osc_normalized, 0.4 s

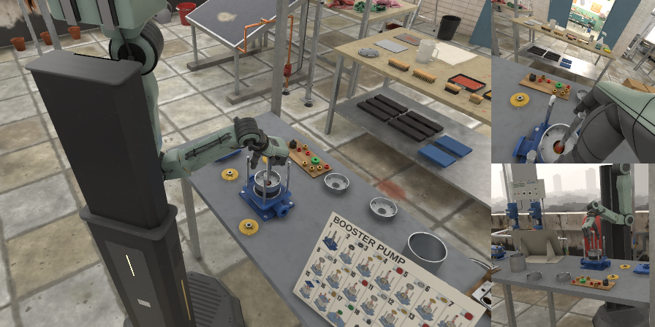R 303 -302 205, 18 18 -97, 65 -76 -2, 64, tips 20 -2 149, 19 111 152, 8 53 90, -13 48 79. Base. Camera -666 -529 1049, 72 23 -65, 31 -95 0

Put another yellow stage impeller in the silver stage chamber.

[0.295, 0.043, 0.311, -0.011, -0.002, -0.005, 0.18, 0.004, 0.080, -0.040, 0.001, -0.042, 0.001, 0.000, 0.000, 0.000, 0.000, 0.000, 0.000, 0.000, 0.000, 0.000]
